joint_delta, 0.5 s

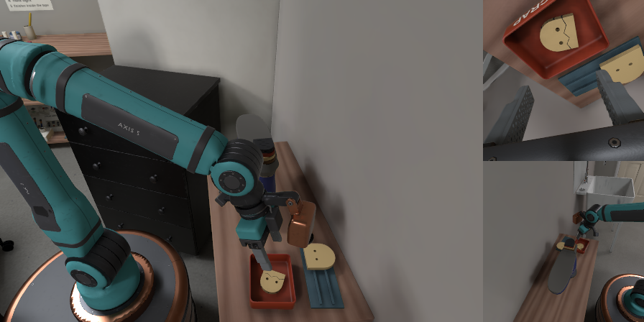R joints 23 -14 126 -3 48 10, 519 -210 130, 29 -18 -94, 52 85 0, 68. Camera 389 -580 672, 14 78 -61, 98 -17 0

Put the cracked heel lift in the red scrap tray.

R499489481501531498500
